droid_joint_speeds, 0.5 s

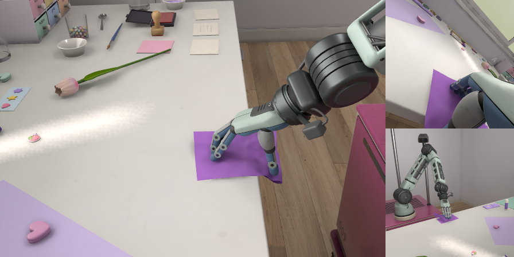R joints -101 36 -75 138 13 1 41, 687 153 745, 13 -2 -99, 96 -26 13, 81, tips 13 -11 103, 17 89 104, 3 90 105, -10 90 102, -24 88 86. Camera 732 734 1182, 6 -84 -54, -100 -4 -4

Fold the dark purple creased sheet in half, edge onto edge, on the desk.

[0.38, -0.36, 0.29, -0.22, -0.08, 0.51, -0.19, 0.00, 0.000, 0.000, 0.000, 0.000, 0.000, 0.000, 0.000, 0.000, 0.000, 0.000, 0.000, 0.000, 0.000, 0.000, 0.000]
